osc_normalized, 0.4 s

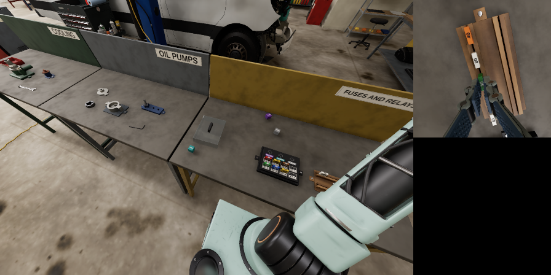R 442 -346 60, -1 0 -100, -100 -1 1, 8. Base. Camera -13 164 677, 53 23 -81, 40 -92 0

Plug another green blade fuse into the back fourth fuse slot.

[-0.006, 0.079, 0.215, 0.000, 0.000, 0.000, 1.00, 0.000, 0.000, 0.000]
